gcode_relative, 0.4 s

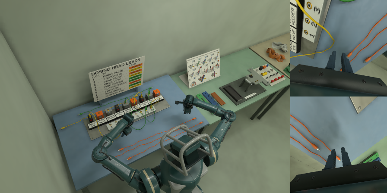R 435 -363 105, 12 -15 -98, 89 -42 17, 18. L 470 191 108, 7 22 -97, -95 -27 -13, 18. Base. Camera -211 456 1451, 53 -34 -77, -47 -88 7

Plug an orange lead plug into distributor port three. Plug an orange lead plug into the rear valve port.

T1 G91 G1 X-34.3 Y-55.3 Z-26.3 A-9.7 B11.0 C12.4 S17.8
T2 G91 G1 X-53.4 Y26.7 Z-40.4 A8.3 B7.2 C-11.5 S18.1
